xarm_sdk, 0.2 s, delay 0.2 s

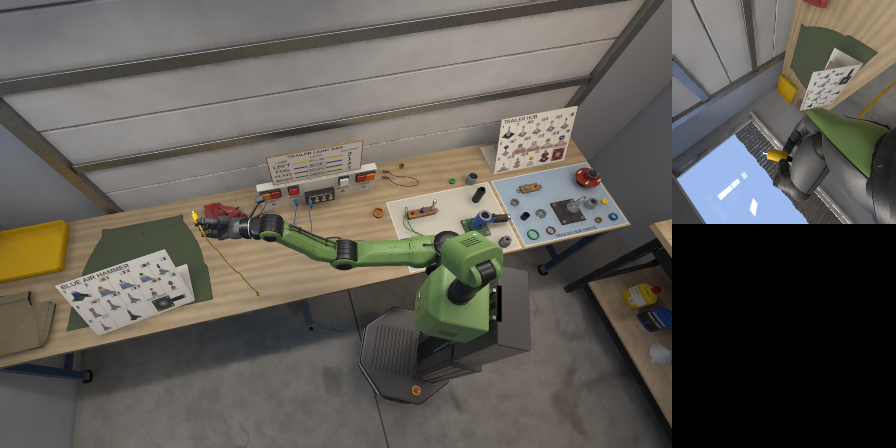R 833 -25 692, 79 33 52, 58 -10 -81, 3, tips 18 34 107, 18 58 108, 6 46 62, -10 43 56. Base. Camera 334 357 1600, 9 -45 -89, -98 -21 0
arm.set_servo_cartesian([832.7, -24.6, 692.4, -57.2, -15.4, -77.2])
arm.set_gripper_position(25)
arm.move_thumb(18.0, 33.8, 106.7)
arm.move_index(18.3, 57.6, 108.4)
arm.move_middle(6.0, 45.5, 62.1)
arm.move_ring(-10.2, 43.0, 55.6)
base.move(0.0, 0.0, 0.0)

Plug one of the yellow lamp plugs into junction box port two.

arm.set_servo_cartesian([831.9, -25.2, 692.9, -57.1, -15.4, -77.1])
arm.set_gripper_position(0)
arm.move_thumb(18.8, 42.8, 102.7)
arm.move_index(19.8, 48.6, 103.2)
arm.move_ring(-10.1, 42.2, 56.2)
base.move(97.2, -2.8, -3.6)
